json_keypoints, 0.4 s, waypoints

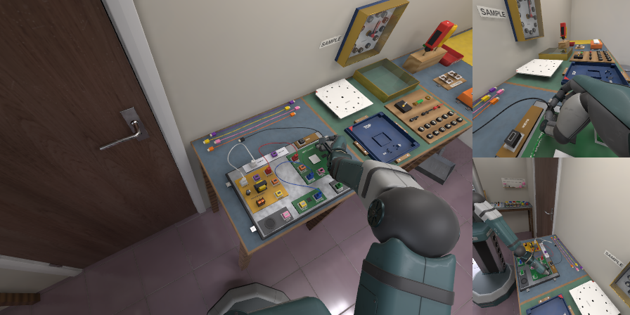R 390 667 30, -21 69 -70, 95 30 1, 3, tips 18 33 106, 19 58 107, 6 45 64. Base. Head 77 58. Camera -45 240 743, 12 51 -85, 98 -22 0
{"arm": {"points": [415.3, 584.8, 113.6, 379.3, 663.6, 29.7, 401.6, 670.6, 30.0], "thumb": [18.3, 33.2, 106.4], "index": [18.5, 58.3, 107.0], "middle": [6.3, 44.9, 63.8]}, "base": [0.0, 0.0, 0.000], "head": [1.350, 1.019]}

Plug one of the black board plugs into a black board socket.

{"arm": {"points": [413.2, 574.2, 106.0, 381.8, 659.8, 27.3, 400.9, 665.7, 28.7], "thumb": [18.2, 39.2, 103.4], "index": [19.5, 52.5, 104.3], "middle": [6.3, 45.2, 63.4]}, "head": [1.348, 1.019]}
